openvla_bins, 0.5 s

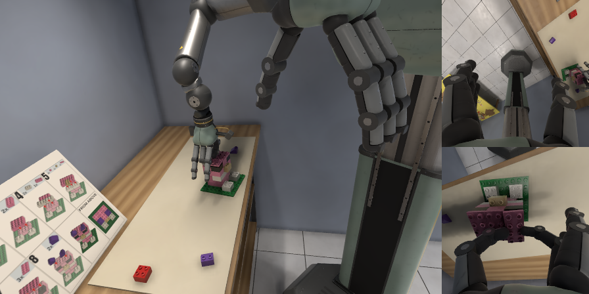R -31 49 851, 14 84 53, -39 54 -75, 17, tips 0 -19 129, 23 87 140, 0 16 131, -23 88 140. L 103 -42 276, 12 88 46, -60 -31 73, 126, tips 0 76 145, 23 -74 147, 0 -74 147, -23 -74 147. Base. Camera 555, -11 -88 -46

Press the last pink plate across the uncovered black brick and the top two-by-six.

129 132 130 128 128 128 4 128 128 128 128 125 130 128 127 128 128 126 129 128 128 128 128 128 128 255 128 128 128 128 128 128 128 128 128 128 128 128 128 128 128
